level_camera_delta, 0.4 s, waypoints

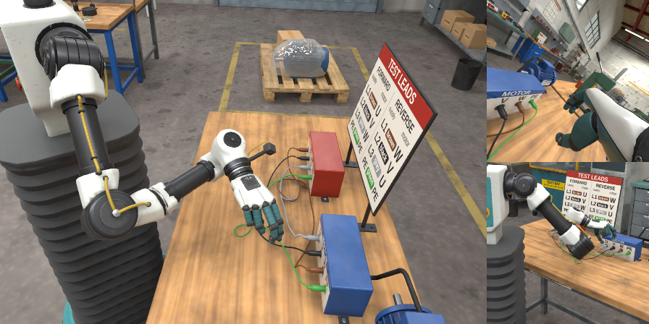R 70 624 553, 21 88 -43, 40 -48 -78, 47, tips 15 15 125, 24 78 126, 6 78 125, -10 40 66, -21 39 60. Base. Camera 780, 1 61 79, 100 -2 0

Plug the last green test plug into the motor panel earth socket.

done
